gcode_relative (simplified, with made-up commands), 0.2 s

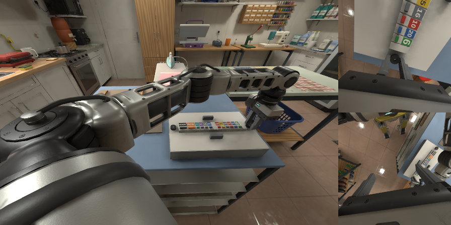R 279 -41 443, 0 0 -100, 0 100 0, 110. L 595 86 78, 0 1 -100, 58 82 1, 25. Base. Head 48 39. Camera 97 64 426, 52 58 -63, 74 -67 0

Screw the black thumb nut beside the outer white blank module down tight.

T2 G91 G1 X-1.3 Y-0.8 Z-0.1 A-0.4 B0.2 C-25.8 S20.6
